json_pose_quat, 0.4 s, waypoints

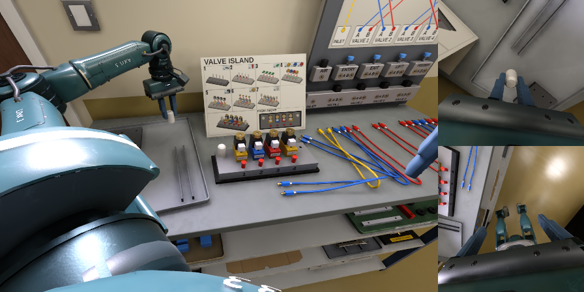R 349 -51 1206, 0 0 -100, 0 -100 0, 110. L 354 574 1037, 0 1 -100, -100 3 0, 24. Base. Head 46 40. Camera 89 61 1355, 54 55 -64, 72 -70 0
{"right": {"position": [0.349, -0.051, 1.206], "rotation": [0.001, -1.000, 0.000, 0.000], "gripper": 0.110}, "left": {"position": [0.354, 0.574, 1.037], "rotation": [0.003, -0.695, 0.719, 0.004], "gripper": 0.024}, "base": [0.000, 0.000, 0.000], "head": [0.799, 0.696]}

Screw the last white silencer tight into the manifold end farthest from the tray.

{"left": {"position": [0.445, 0.455, 1.062], "rotation": [0.002, -0.785, 0.620, 0.000], "gripper": 0.000}, "head": [0.797, 0.696]}
